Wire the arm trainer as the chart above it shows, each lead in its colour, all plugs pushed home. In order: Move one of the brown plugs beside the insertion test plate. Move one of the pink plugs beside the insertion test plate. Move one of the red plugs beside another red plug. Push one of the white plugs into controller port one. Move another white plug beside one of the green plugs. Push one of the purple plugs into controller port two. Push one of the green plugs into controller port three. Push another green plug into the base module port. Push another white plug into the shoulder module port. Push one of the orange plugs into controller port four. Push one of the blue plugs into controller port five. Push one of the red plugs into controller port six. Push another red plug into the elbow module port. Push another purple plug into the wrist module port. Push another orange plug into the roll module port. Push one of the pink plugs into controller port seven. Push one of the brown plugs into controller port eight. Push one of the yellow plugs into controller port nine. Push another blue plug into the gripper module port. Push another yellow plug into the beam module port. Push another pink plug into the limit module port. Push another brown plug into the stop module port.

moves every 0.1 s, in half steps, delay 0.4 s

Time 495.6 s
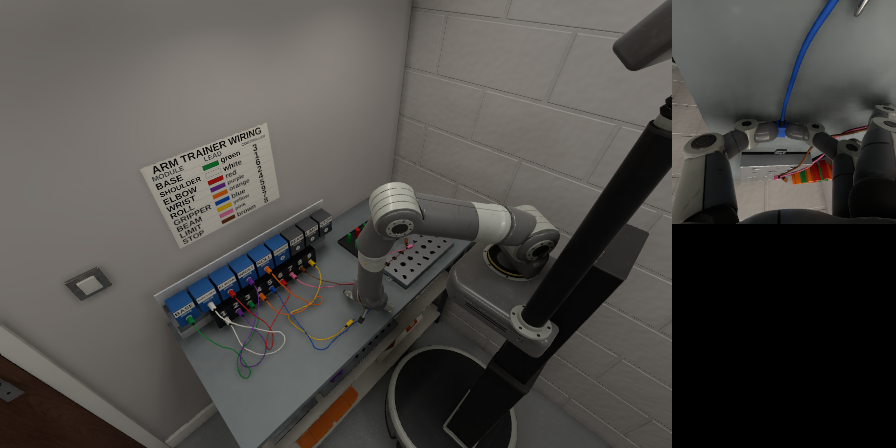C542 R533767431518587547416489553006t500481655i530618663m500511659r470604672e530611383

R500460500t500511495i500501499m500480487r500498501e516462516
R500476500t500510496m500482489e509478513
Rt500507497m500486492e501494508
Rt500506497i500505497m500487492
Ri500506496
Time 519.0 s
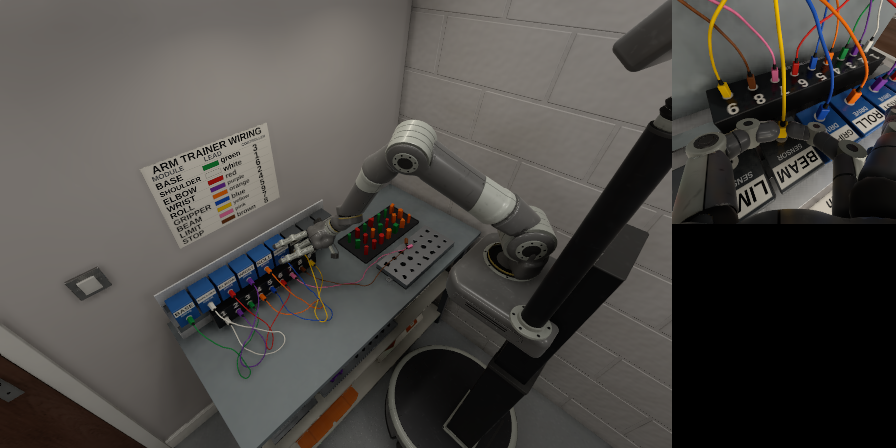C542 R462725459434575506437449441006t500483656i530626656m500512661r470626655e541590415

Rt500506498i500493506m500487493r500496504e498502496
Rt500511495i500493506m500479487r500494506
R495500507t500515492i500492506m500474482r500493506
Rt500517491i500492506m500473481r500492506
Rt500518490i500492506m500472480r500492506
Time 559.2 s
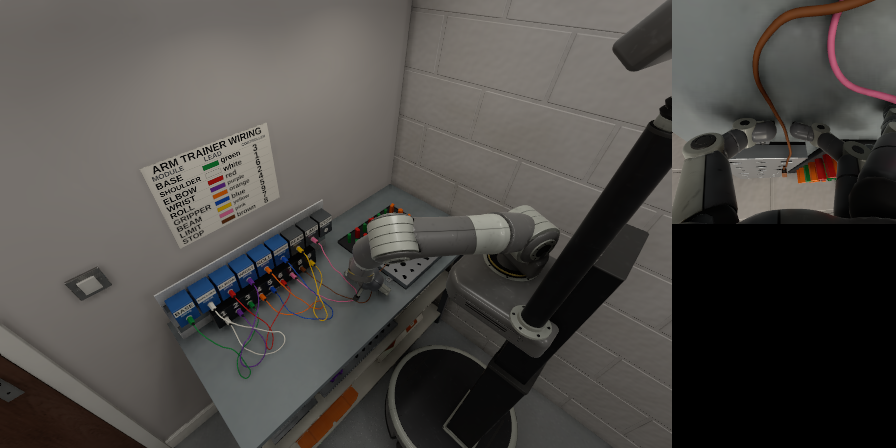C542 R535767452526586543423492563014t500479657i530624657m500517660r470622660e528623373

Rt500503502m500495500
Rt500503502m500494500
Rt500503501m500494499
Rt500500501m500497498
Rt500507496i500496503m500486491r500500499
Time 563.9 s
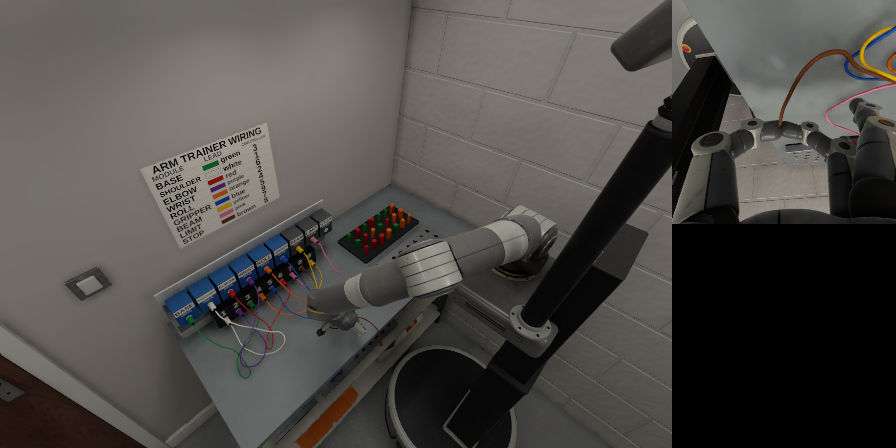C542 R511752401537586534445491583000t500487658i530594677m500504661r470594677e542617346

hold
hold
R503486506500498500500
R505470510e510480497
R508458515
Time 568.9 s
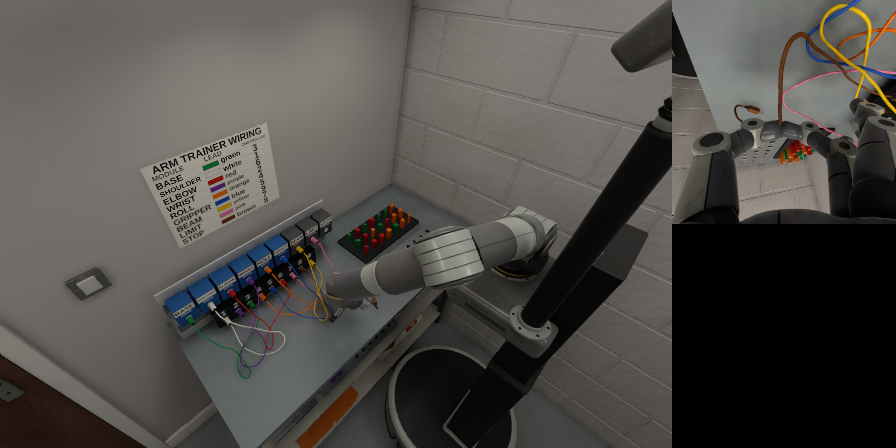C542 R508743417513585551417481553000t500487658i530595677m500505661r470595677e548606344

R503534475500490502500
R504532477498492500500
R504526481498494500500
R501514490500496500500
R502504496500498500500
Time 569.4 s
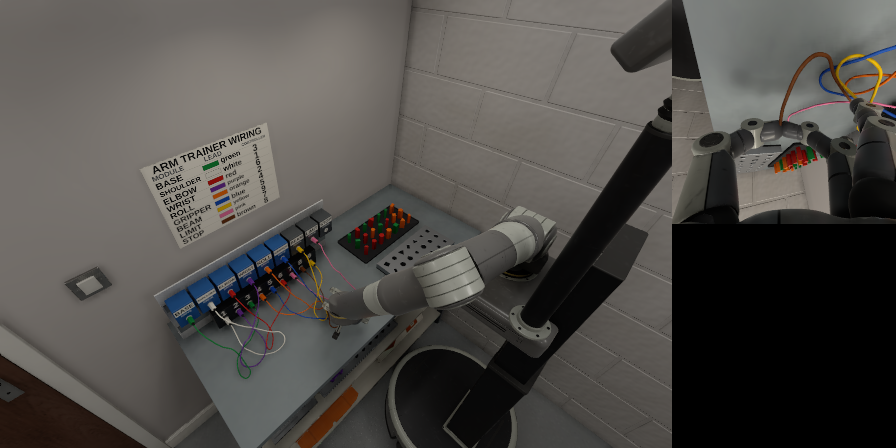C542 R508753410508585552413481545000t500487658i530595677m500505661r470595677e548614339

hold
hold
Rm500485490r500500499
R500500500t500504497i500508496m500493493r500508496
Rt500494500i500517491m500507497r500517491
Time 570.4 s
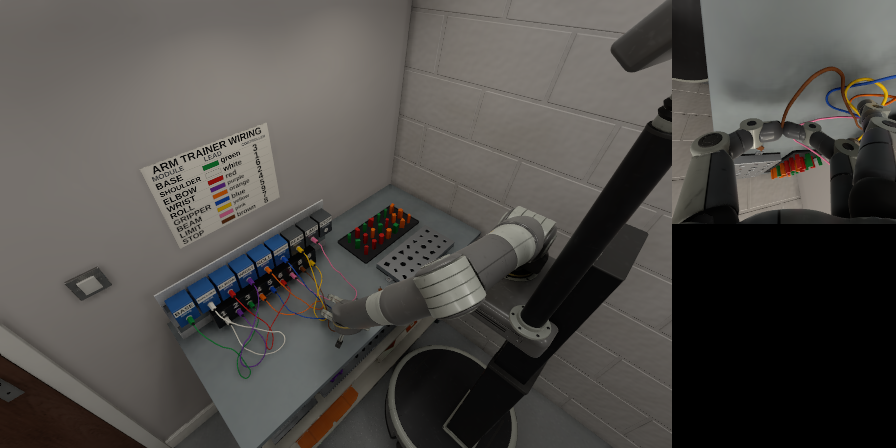C542 R508758407506585552411481542002t500485657i530606671m500510660r470607671e549617336

hold
hold
R500498500
R500486500
R502472500
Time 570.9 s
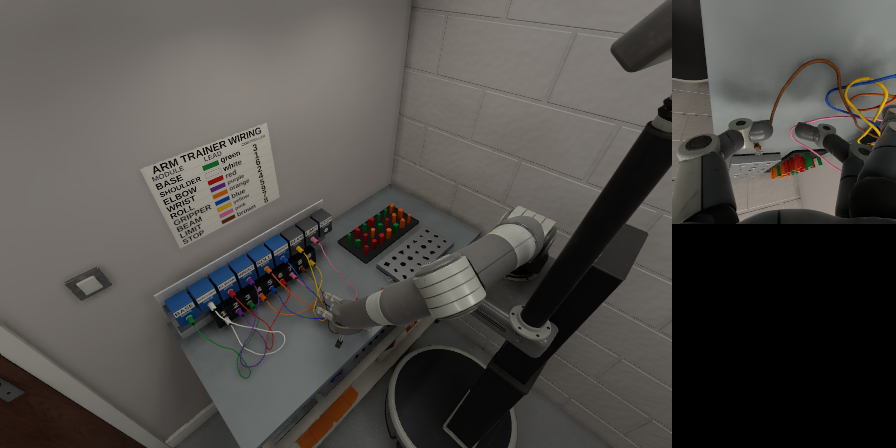C542 R508758407506585552411481542026t500474657i530624657m500524660r470624658e549617336

R506454501
R513444509500502500500
R535458528500508498500
R558482550497514494500
R565492563497518492500
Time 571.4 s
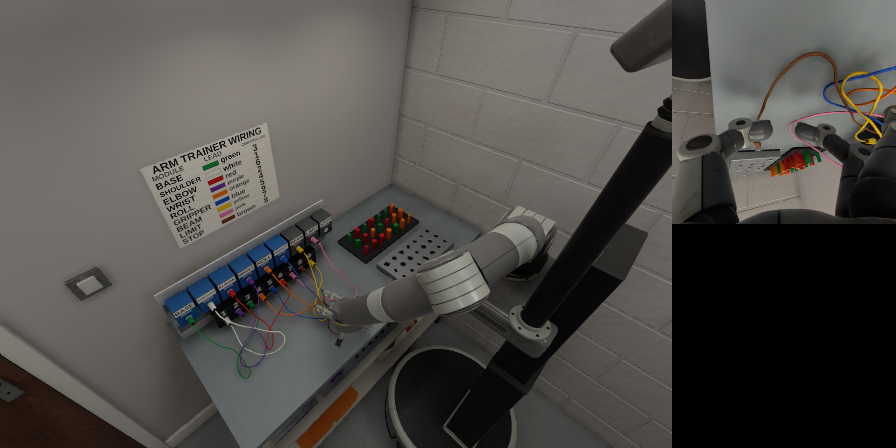C542 R509753406506585552411481542027t500474657i530624657m500524660r470624657e550615336

R564490565497520494500e478482541
R562494568497520494500e473486547
R560504568495520494500e464494558
R549518565495518494500e459508563
R539528560497516494500e458518557
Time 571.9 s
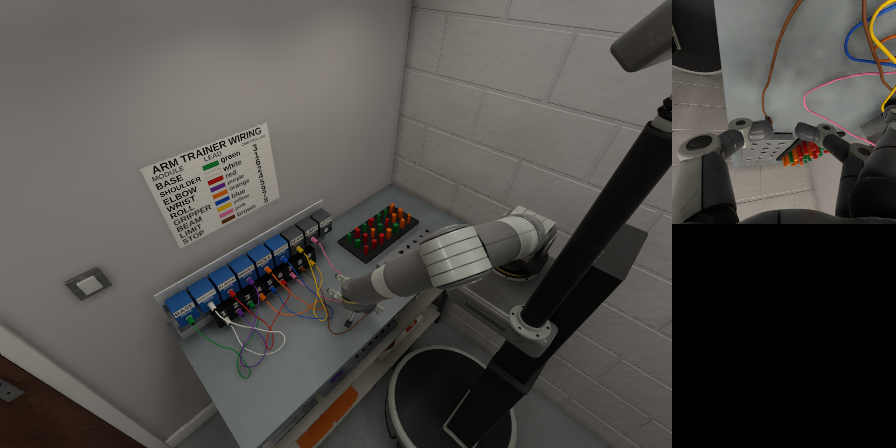C542 R522745418515586549416485552027t500474657i530625656m500524660r470624657e550604343

R525528544498510496500e467522544
R513520527498506498500e479516528
R506510513e491508513
Re498502502
hold
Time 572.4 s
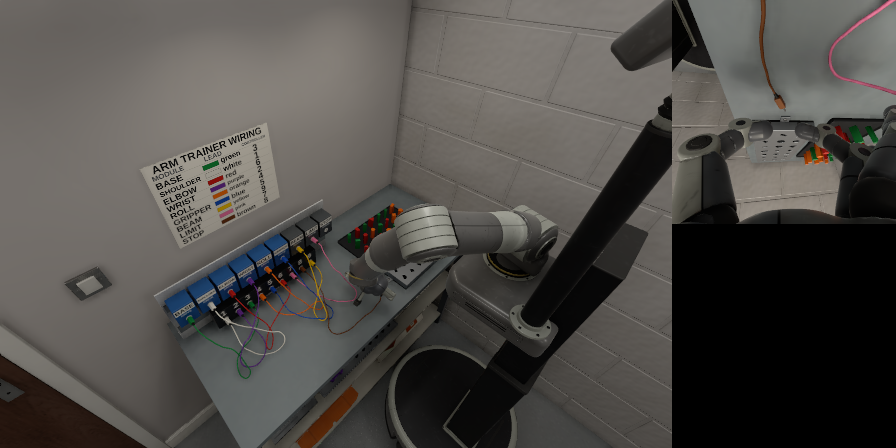C542 R535749435527586543425491565027t500474657i530625656m500524660r470624657e540604358

hold
R507512505500498502500
R513526513502496502500
R518540516502494500500
R520548516500492500500
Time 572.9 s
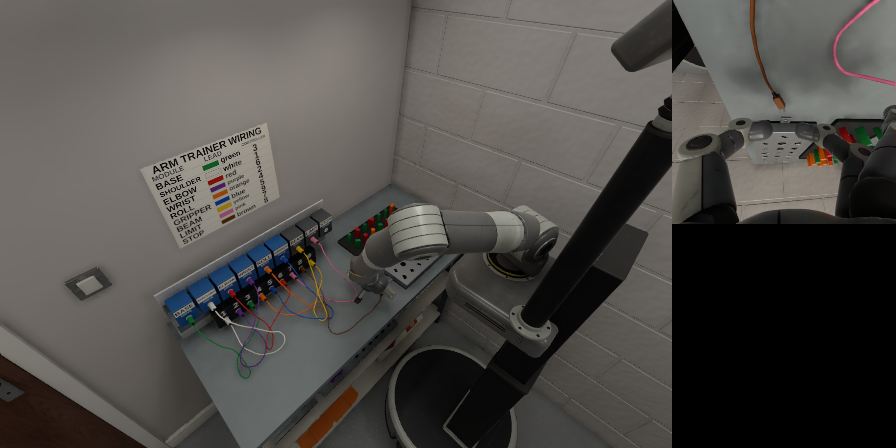C542 R536751437528586542426491567027t500474657i530625656m500524660r470624657e538607361

R515550512500494500500
R509544509500496500500
R504536504
R502528502
R502516500
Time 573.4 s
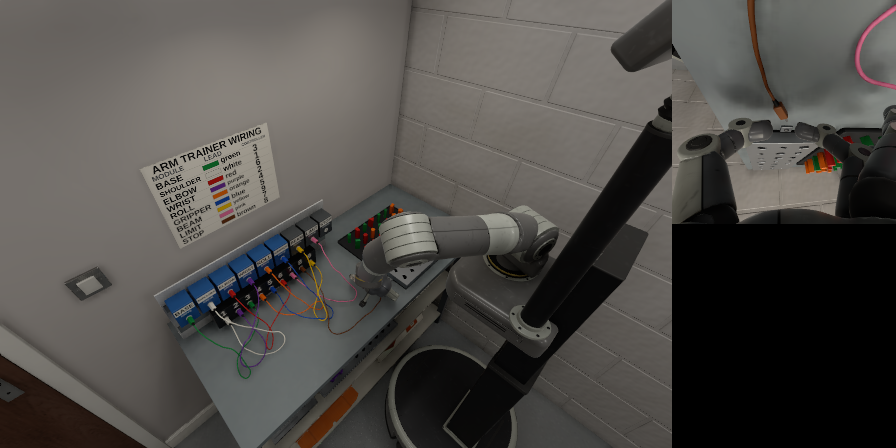C542 R540761441526586544423491563026t500474657i530625656m500524660r470624657e534614363

Rt500500502
Rt500499503
Rt500498504
Rt500502503m500496500
R498510500
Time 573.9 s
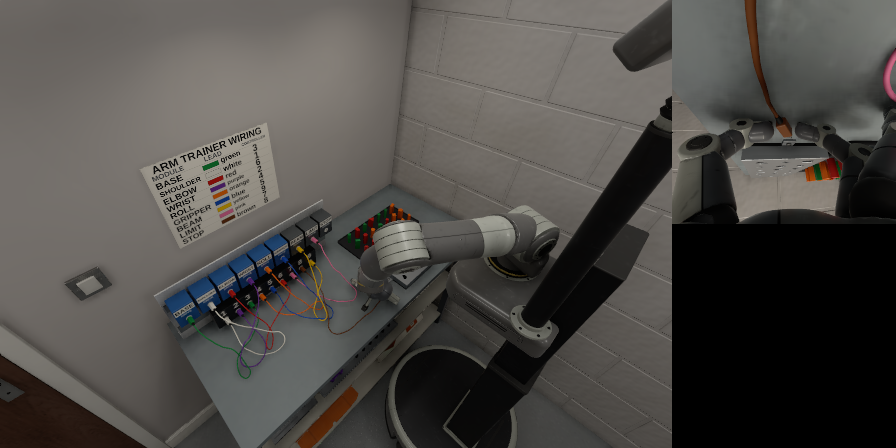C542 R542768441525586544422491562025t500476655i530625656m500524660r470624657e531621365

Rt500502502m500495500
Rt500502502m500495500
R496510502m500495500
Rm500495500
R496510502t500496502m500495500
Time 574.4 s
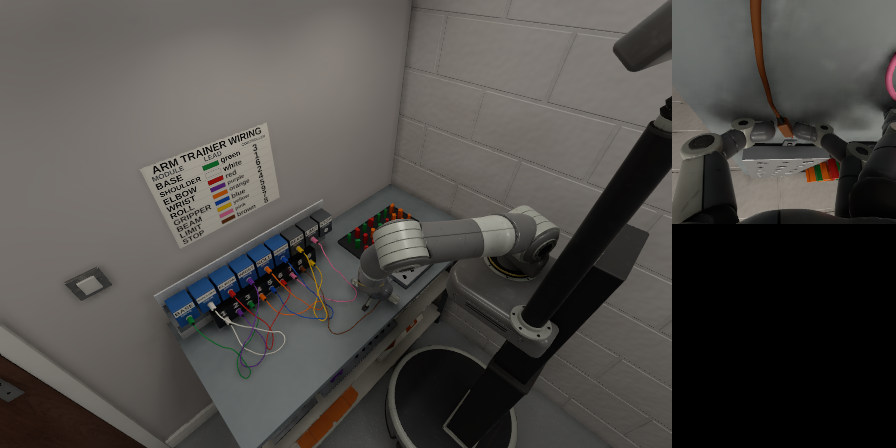C542 R542768441526586544422492562020t500478655i530625656m500521660r470624657e531621365

Rt500496503m500495500
Rt500503500i500498502m500491495r500497502
Rt500511497i500496504m500482488r500493506
Rt500516493i500493506m500476482r500492506
Rt500515494m500478484r500492506
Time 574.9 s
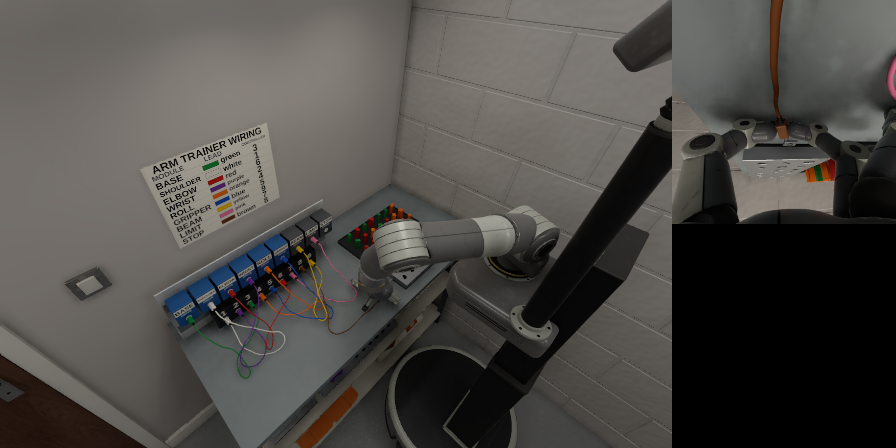C542 R542768441525586544422491562012t500478655i530625656m500514660r470624657e531621365

Rt500516494i500493506m500475483r500492506
Ri500492506r500492505
Rr500492505
Ri500492506r500492505
Rr500492505
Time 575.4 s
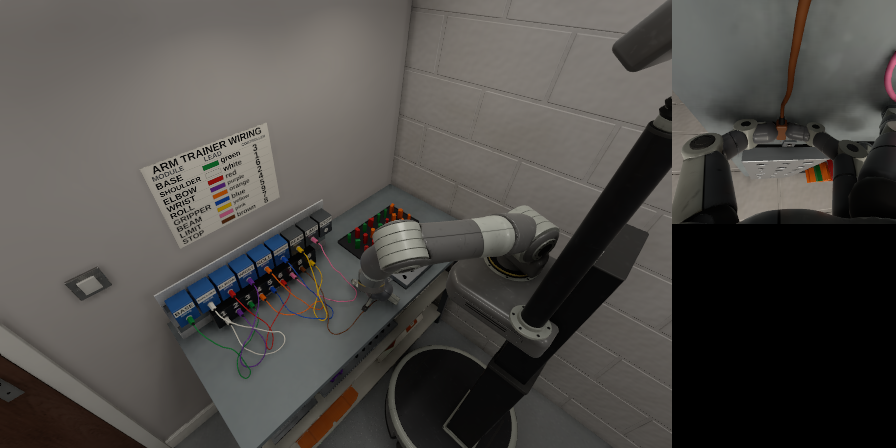C542 R542768441525586544422490562007t500481654i530623658m500511658r470615664e531621365

R500498500i500492506r500492504
R500486500m500474482r500491504
R502470502i500492506
R500456500t500513493i500492505m500475483r500496502
R500454500500500500500t500510495i500492505m500480487r500495503
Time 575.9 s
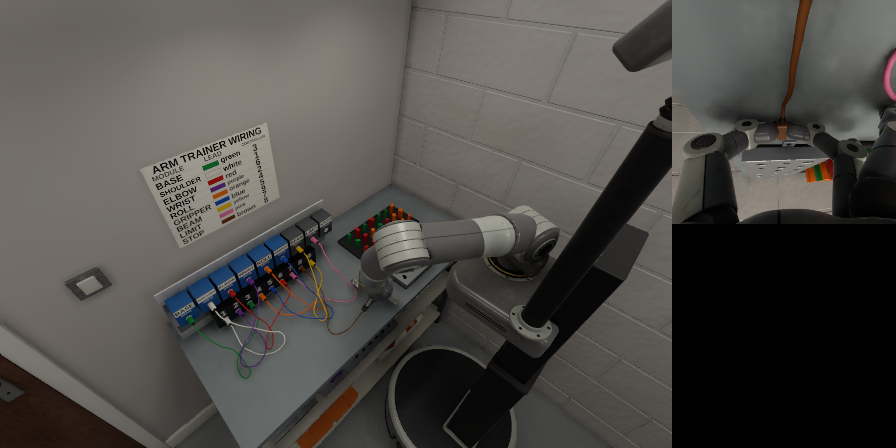C542 R542768441524586544422490562007t500482655i530621660m500512659r470602672e531621365

R500460500t500507497i500492505m500485491r500494503
R500478500t500505498i500492505m500488493r500496502
Ri500492504r500500499
Ri500493504r500502499
Rt500506498i500494503r500503499
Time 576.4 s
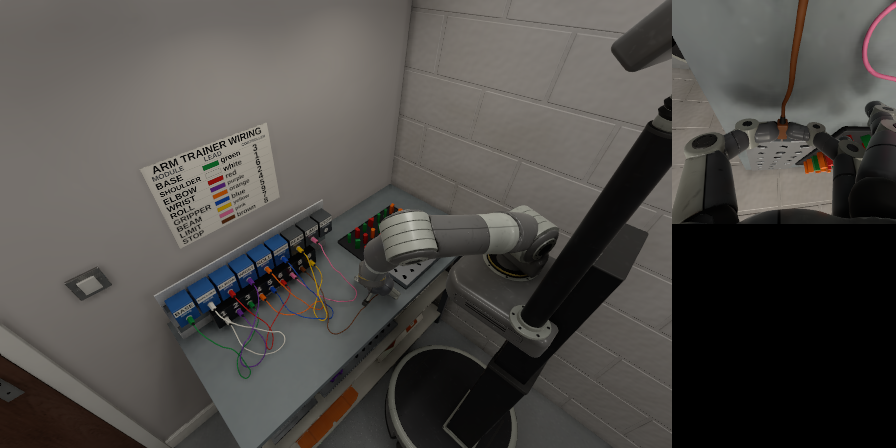C542 R542758441524586544422490562007t500482655i530608668m500512659r470593677e534613364

Ri500495503
R502512502i500496502r500501500
R502526504
R502534502
R500536500
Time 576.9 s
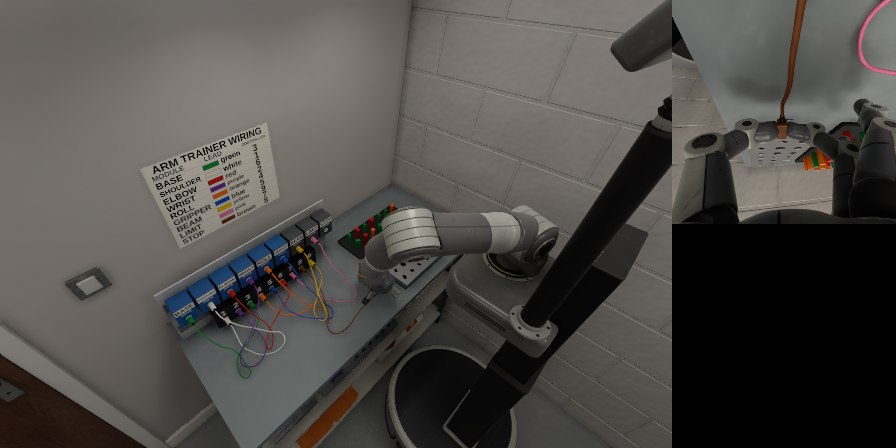C542 R542757441525586544422490562007t500481656i530598674m500512660r470593677e535611363

R500534500
R502526500
R500522500t500508496m500485491r500501499
Rt500510496m500482489
Rt500511495i500495503m500480487
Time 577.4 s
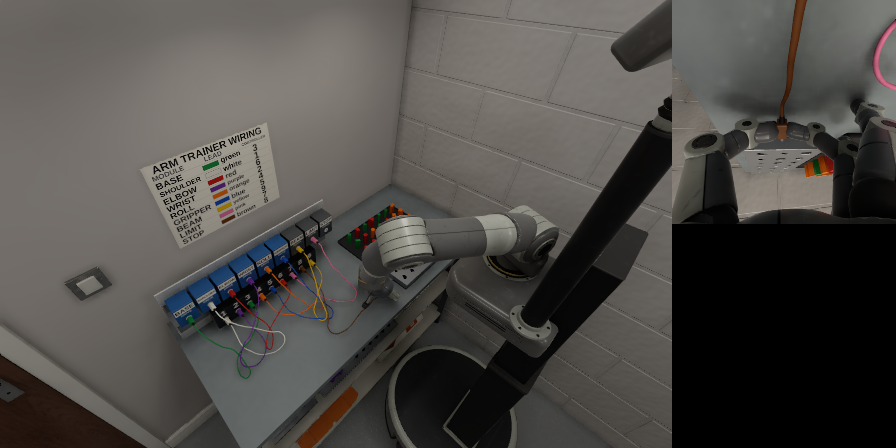C542 R542764442525586545422490562007t500481656i530597675m500512660r470594677e533617364

Rt500513494m500477485
Rt500510495i500496502m500481488
Rt500503499i500499501m500493497
Rt500499500i500500499m500501500
Rt500497500i500499500m500502500
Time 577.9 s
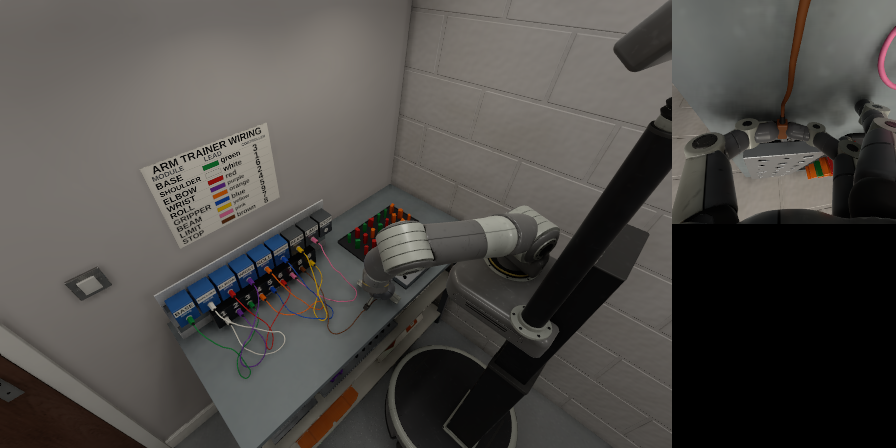C542 R542766442521586546423485562007t500482656i530600674m500512660r470595676e533619363

Rt500496500i500499500m500503499
Rt500496500i500499501m500503499
Rt500493501i500511494m500509500r500514493
Rt500496501i500513493r500520489
Rt500498501i500518488
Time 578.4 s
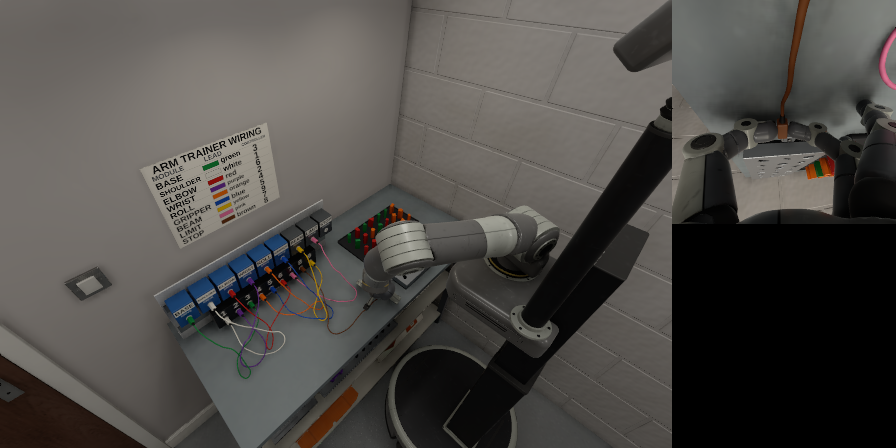C542 R542766442521586546423486562011t500480656i530601672m500514660r470595676e532620363

Rt500500501i500514490m500502500r500515489
Ri500512490r500511491
Rt500500501i500506495r500509493
Rt500500501i500501499
Rt500500501
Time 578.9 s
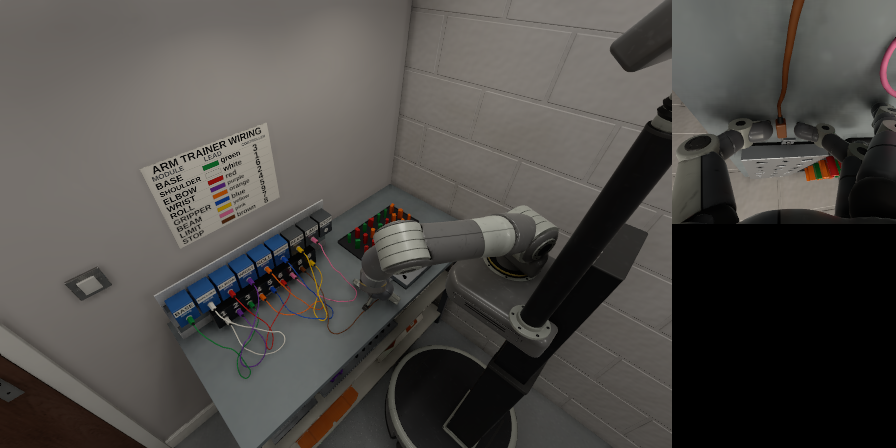C542 R542767442523586545422489562025t500474657i530618662m500523660r470613666e532620364

Rt500500501
R500502500500496500500t500500501
R498502500500492500500
R498502500500494500500
hold
hold
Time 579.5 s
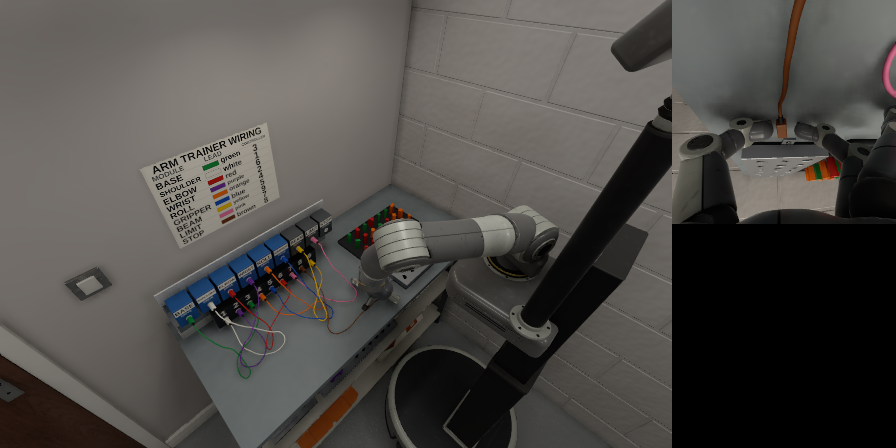C542 R542767442525586544422490562025t500475658i530625656m500523660r470624657e531620365

R502510502t500505501m500495500
R502518504t500505500
Rt500503501m500495500
Rt500501502m500495500
Rm500495500
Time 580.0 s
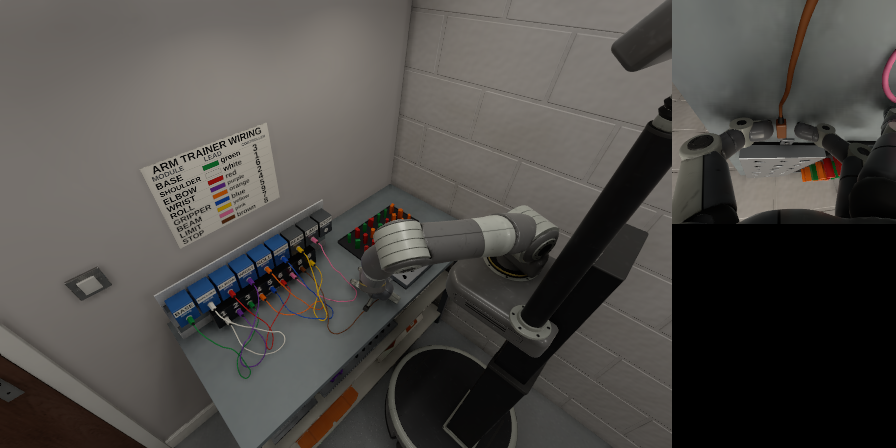C542 R542767441523586545420491559025t500475657i530625656m500523660r470624657e532620364

Rt500500503m500495500
Rt500501503m500495500
Rt500499502i500499501m500496498
Rt500506498i500495504m500486491r500497503
Rt500512495i500493506m500477484r500493506
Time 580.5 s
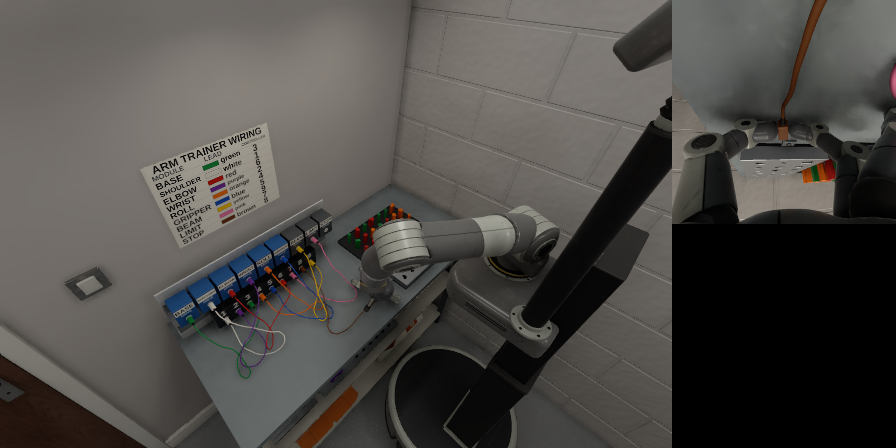C542 R543768441524586545420491559012t500480655i530625656m500515660r470624657e531621365

Rt500514494i500493506m500475483r500492506
Rt500515494i500492506m500475483r500492506
Rm500474483r500492506
Ri500492506r500492505
Rr500492505
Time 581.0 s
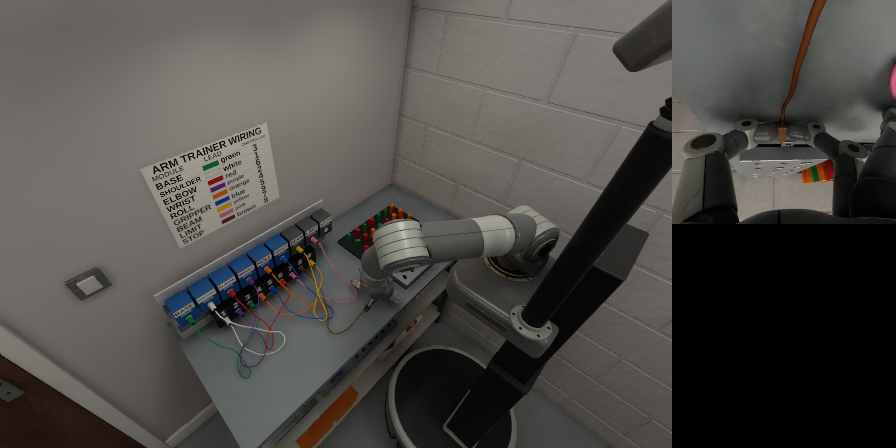C542 R542768442523586545420491559007t500481654i530623658m500512658r470620661e531621365

R498510502i500492506r500492505
R498500502r500492505
R498488502r500492505
R502472502t500515493i500492506m500474481r500495503
R502458500i500492505
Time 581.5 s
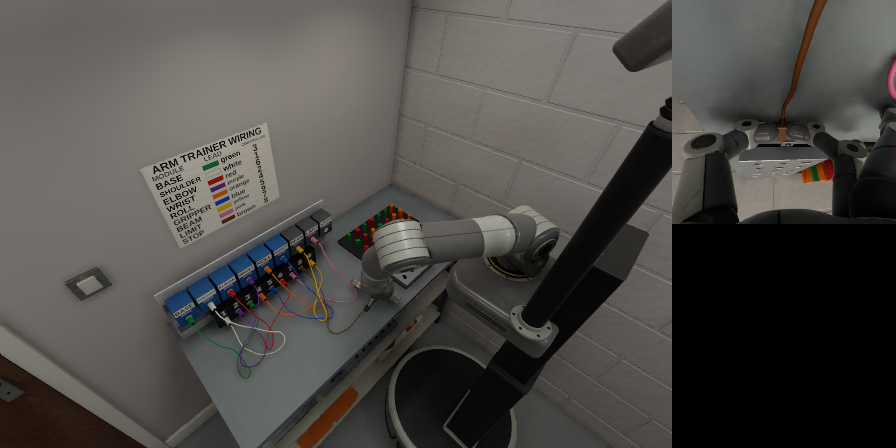C542 R542768442522586545420490559007t500481654i530622659m500512659r470607670e531621365

R502456500t500512495i500492505m500477485r500498500
R500462502t500509497i500492505m500482489r500497501
R500476502t500505498i500492505m500487492r500496502
Ri500493504m500488493r500495502
Ri500494504r500497501
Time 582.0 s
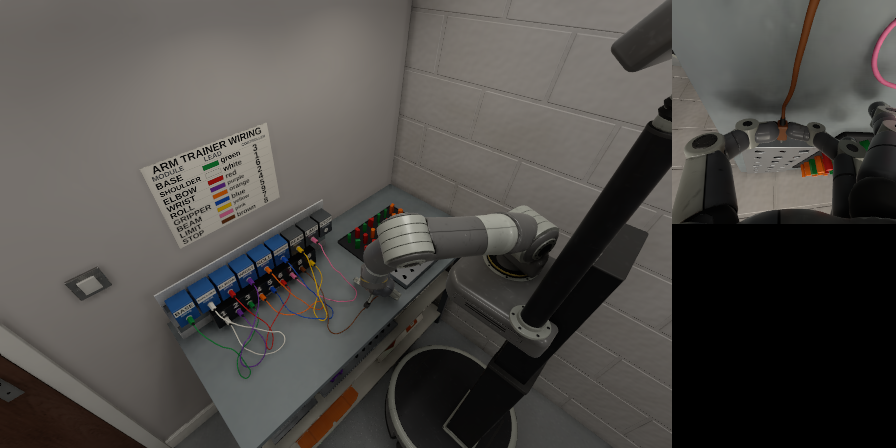C542 R542761442523586545420490559006t500482655i530611666m500512660r470599675e533616364

Ri500495503r500499500
R498498500i500495503
R496486504i500494503r500501499
R491470511500498500500
R486456520500488504500
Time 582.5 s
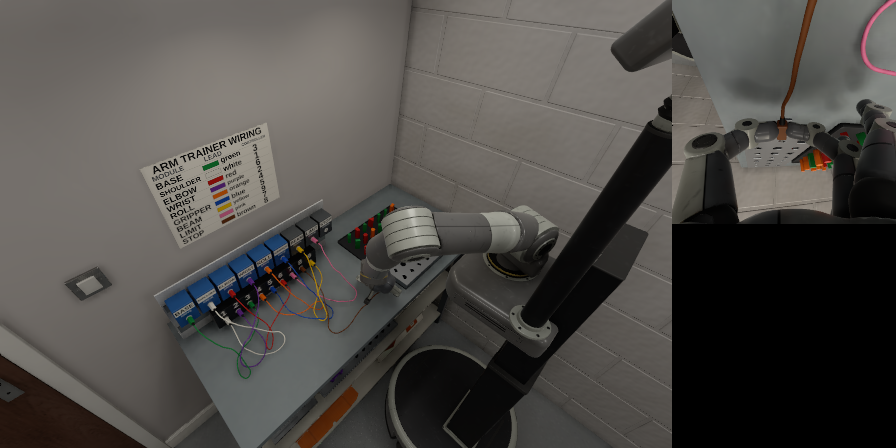C542 R542757442523586545420491559007t500481656i530601673m500512660r470593677e535611364

R483446524501476506500
R479446526501470510500
R475452527501468512500t500507497m500486491r500501500
R473462527499468512500t500509496m500483490
R471466527498468514500t500511495m500481488
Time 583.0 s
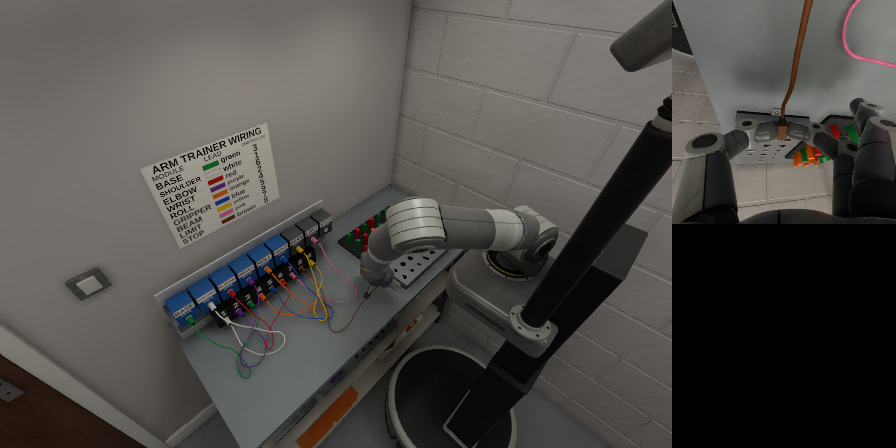C542 R539749445518587547416489554007t500481656i530594676m500512660r470594676e537605364

R471472525498468514500t500512494m500478486
R471476525496468515500t500514493m500476483
R470480523494468517500t500515492m500474481
R471482525494468517500
R473484525492470515500
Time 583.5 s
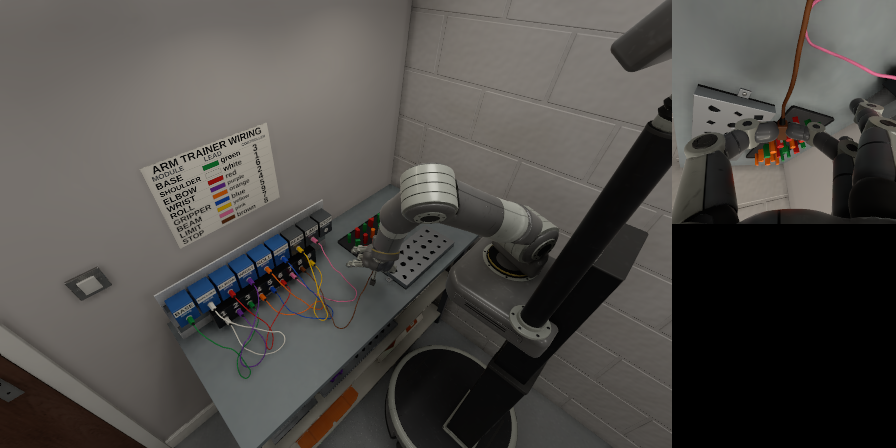C542 R531737452493588548406479526006t500482656i530594676m500512660r470595676e543591372

R470484523492470515500
R470484523492468515500
R470484523490468515500
R471486525487468513500e525488596
R469488528487468511500
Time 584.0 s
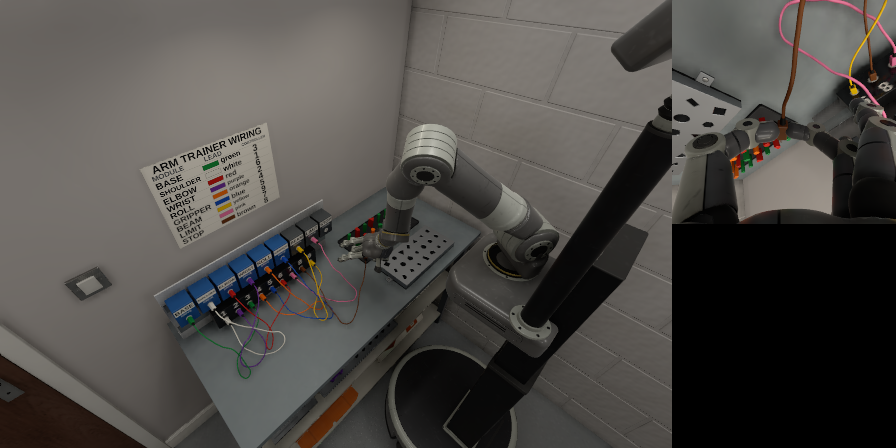C542 R523732459468587537406466499006t500482656i530594676m500512660r470595676e545582392

R469488528489466511500
R467488528489466511500
R467488530489468509500
R465488530489470509500
R463490530491470507500
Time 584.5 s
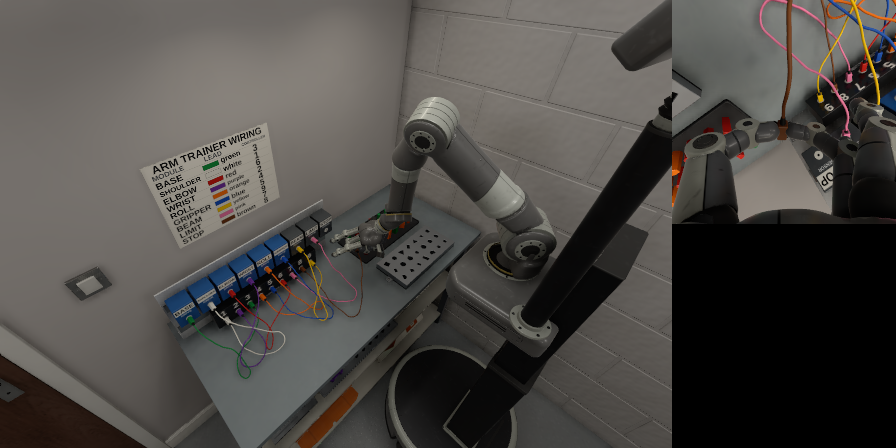C542 R514728465449585516415454475006t500482656i530594676m500512660r470595676e551578416

R461490532493470507500
R457488533495470507500
R455490531494472505500e489532529
R461490526496482502500
R470492521498492502500t500514492m500475483r500499500
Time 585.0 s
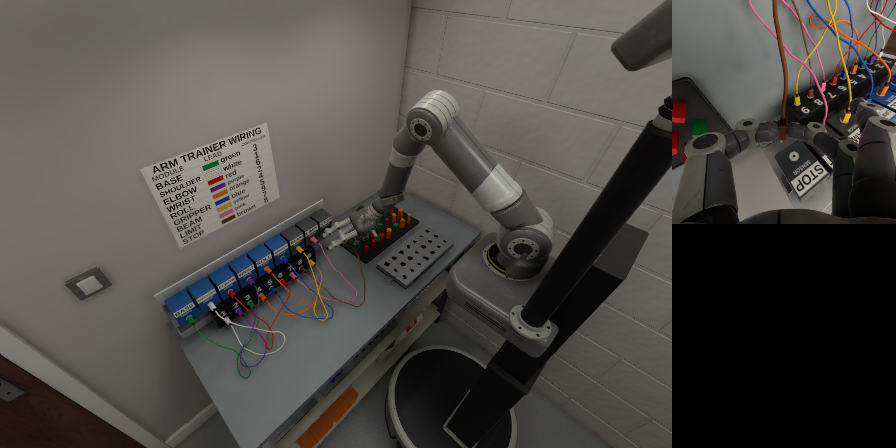C542 R504725472441581493430445455006t500482656i530594676m500512660r470595676e556580433

R483494512t500512493m500478485
Rt500509495i500496502m500483489r500496502
Rt500506497m500488493
Ri500498501r500499501
Ri500509496r500509496
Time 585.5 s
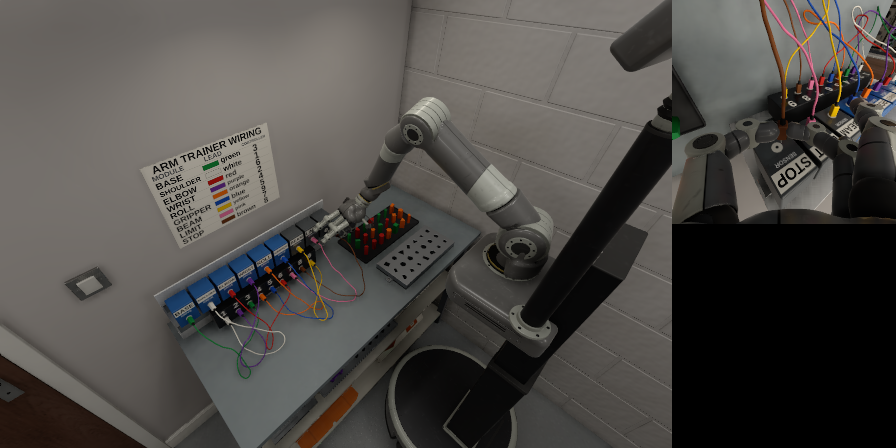C542 R494722479441578480441441445006t500482656i530594676m500512660r470594676e555587440

R500500500i500517491r500517491
Ri500517491r500517490
Ri500517490r500517489
Ri500516489r500516489
Ri500515488r500513490
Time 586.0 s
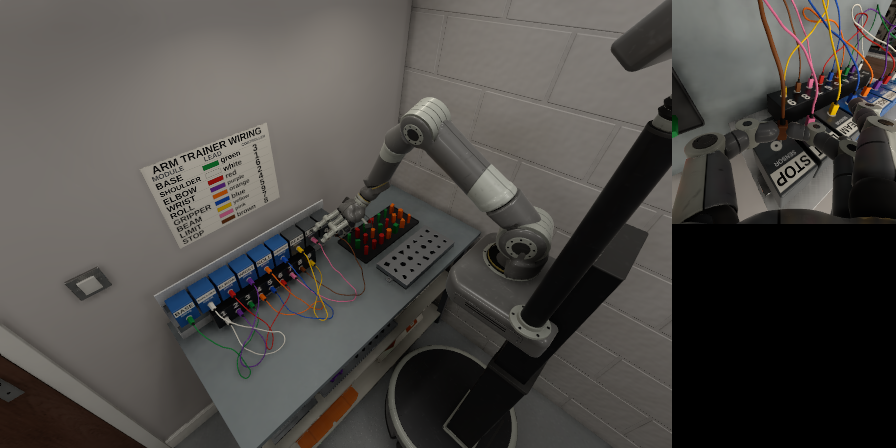C542 R493722479441578480441441445007t500482656i530596676m500512660r470596676e555587441

Rr500510492
hold
hold
hold
R495506507500498498500
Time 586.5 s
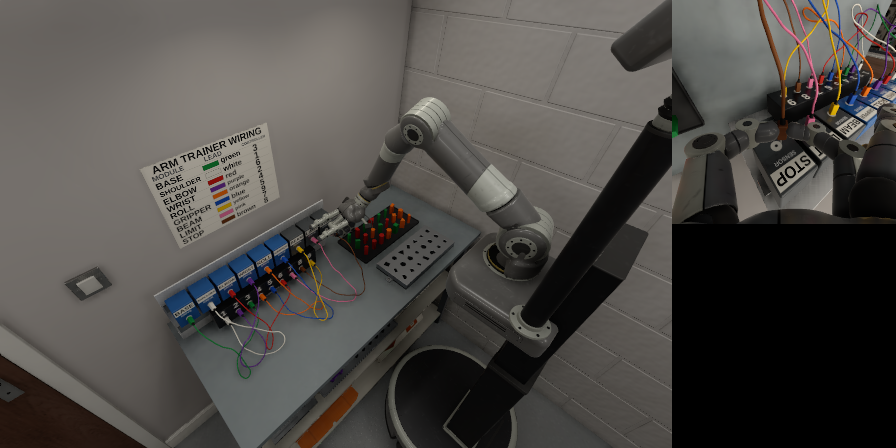C542 R493722479441578480441441446007t500482656i530622659m500512660r470621660e555587441

R490512515498496496500
R486514520498496496500
R488512517498496498500
R489504513
R489502511
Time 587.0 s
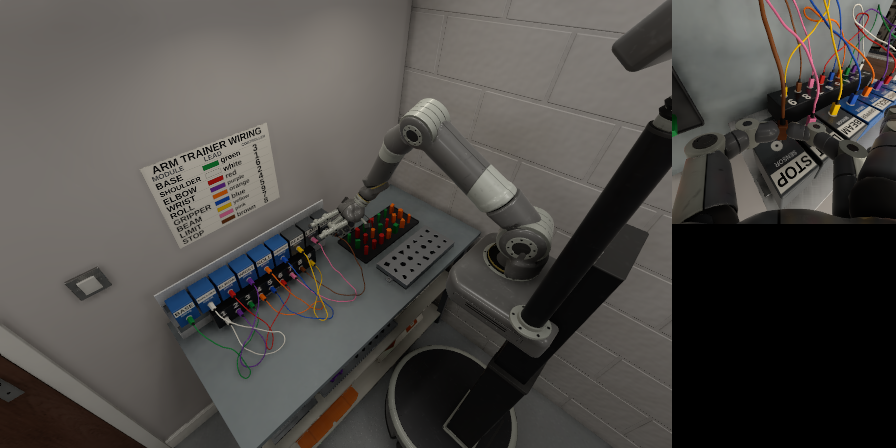C542 R492723480442578479441441445007t500482656i530625656m500512660r470626656e554588441

R491500511
R493500509
hold
hold
hold
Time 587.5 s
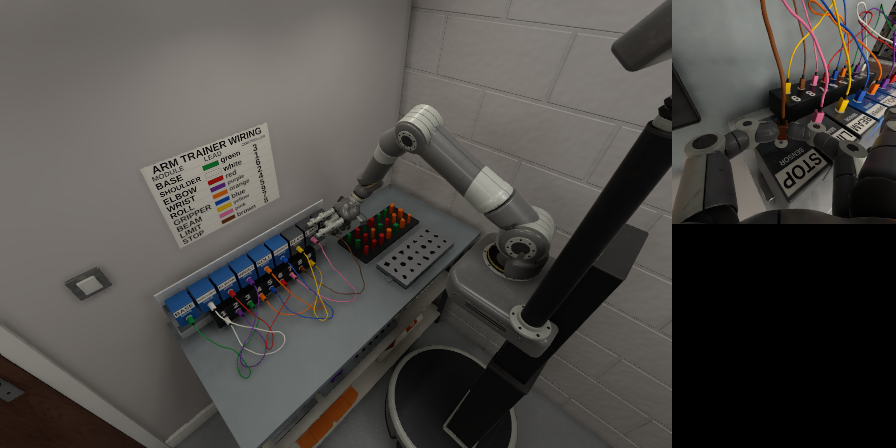C542 R489725484443579476441441444007t500482656i530625656m500512660r470626656e552593444

R496502502t500502501i500497502m500494498r500497503
Rt500506499i500493506m500488494r500494506
Rt500511496i500493506m500480488r500493506
Rt500515492i500492506m500475482r500492507
Rt500516491i500492506m500473480r500492506
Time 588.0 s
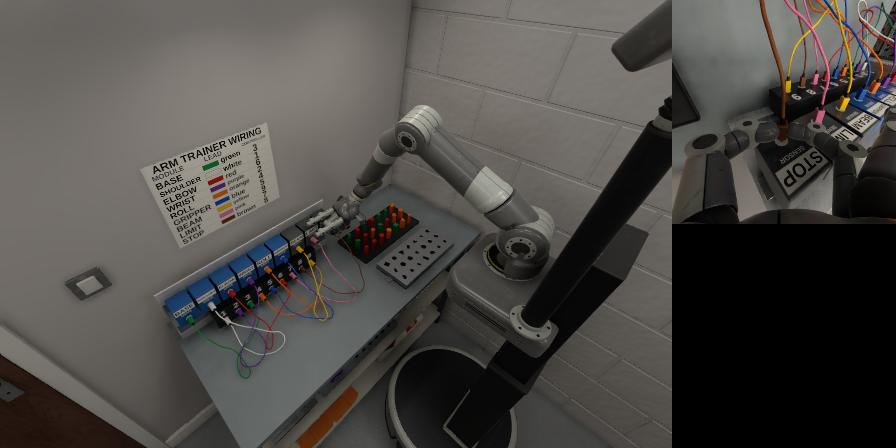C542 R489725485443579476441441444007t500482656i530625656m500512660r470626656e552593444

Rt500517491i500492506m500472480r500492506
R496500504i500492505r500492506
R495500507i500492505r500492505
R491500509i500492505
R489502511i500492505r500494504
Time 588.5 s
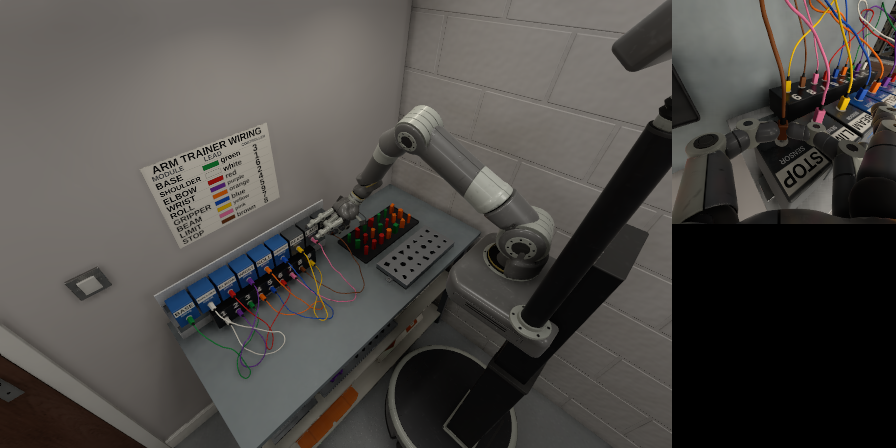C542 R489725485443579476441441444006t500482656i530614665m500512660r470615665e552593444

R487502511i500492504r500492505
R485502514
R484502516i500495502
R482502518
hold
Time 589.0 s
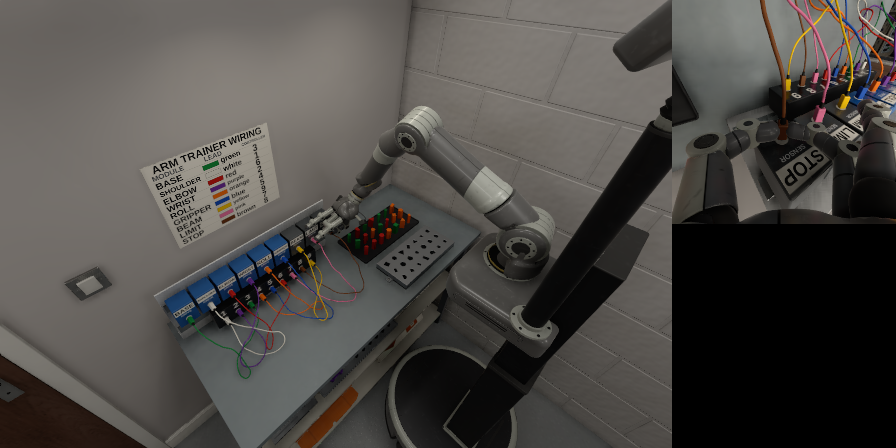C542 R488725485443578476442441444006t500483656i530602673m500512660r470613666e552594445

hold
R492500505
R498500500
hold
R498500500
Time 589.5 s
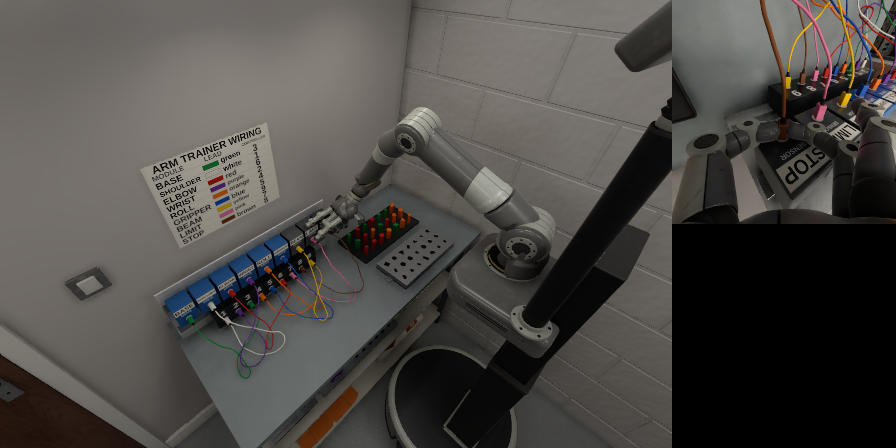C542 R487725486442578476442440444006t500483656i530596676m500512660r470613666e552595446

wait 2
Rt500509496m500485491r500496503
Rt500499500m500499500r500499500
Rt500498500m500501500r500499500
Rt500497500m500502500r500499500
Rt500497500m500503499r500499501
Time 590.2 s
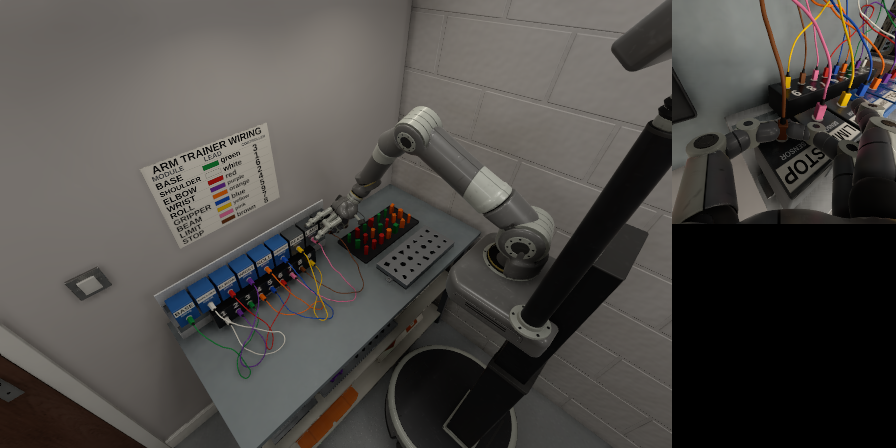C542 R487725486442578476442440445006t500483656i530596676m500512660r470613667e552594446

Rt500492501i500508496m500510499r500500501
Rt500492500i500516491r500504497
Rt500496501i500517490m500506500r500507494
Rt500500501i500516490r500510491
Ri500512491r500508494
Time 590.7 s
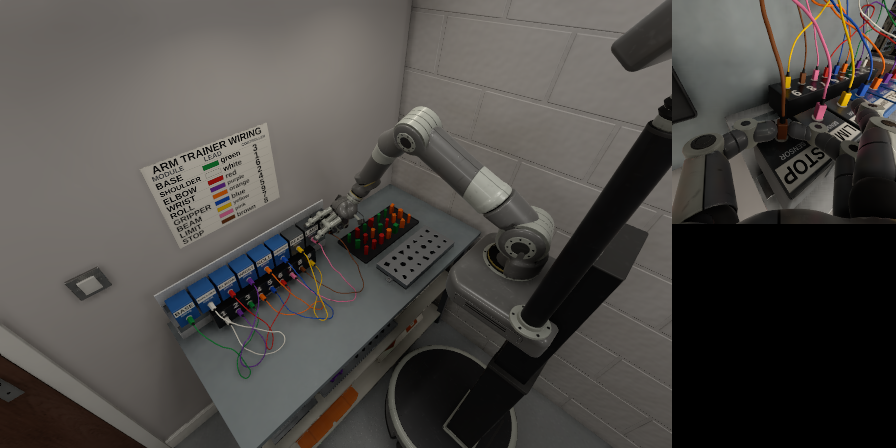C542 R487725486443579476442441445012t500479657i530596676m500515661r470614665e552594445

Ri500510492
hold
R508498497
R517492490
R529482487i500501499
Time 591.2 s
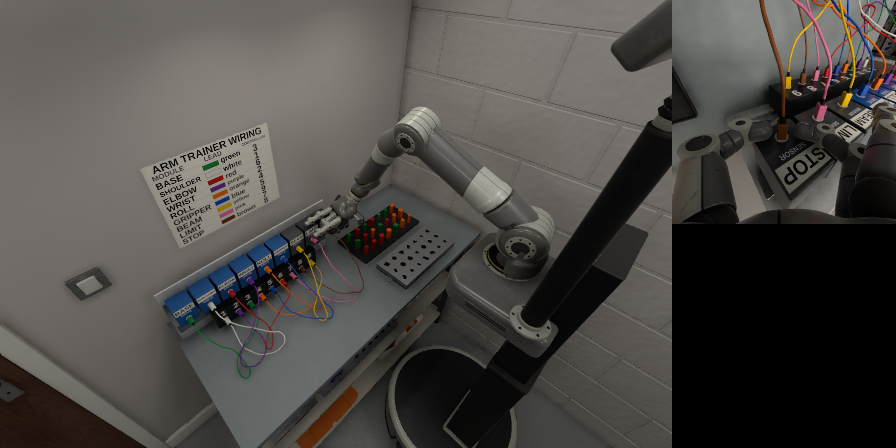C542 R487725486443579476441441445026t500474658i530618663m500523660r470624658e552594445

R541472487
R541456485500500498500
R532436480501498494500
R509422471503498490500
R477416458506498485500
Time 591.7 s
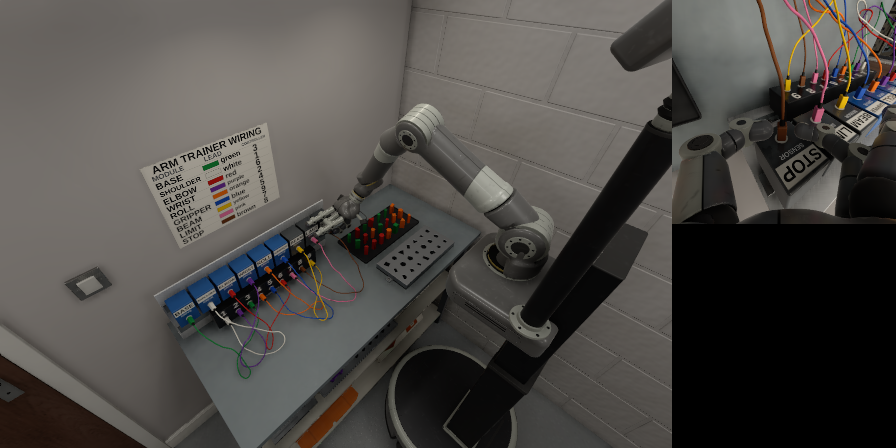C542 R490723485443579477441441445025t500474658i530624657m500523660r470625657e553591444

R454416449508496481500
R444418444510494479500e498462408
R437426443510496479500e490478413
R429438439512496477500
R419456439511496475500
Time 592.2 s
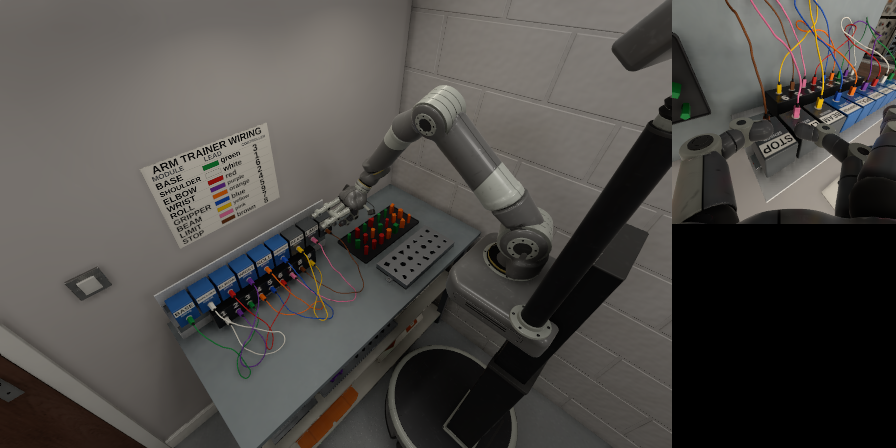C542 R495706478448583479438447443025t500474658i530624657m500523660r470625657e560576432

R411472437512496477500
R405488438512496477500
R405498438512498477500
R407504442512498479500
R409506444510498481500
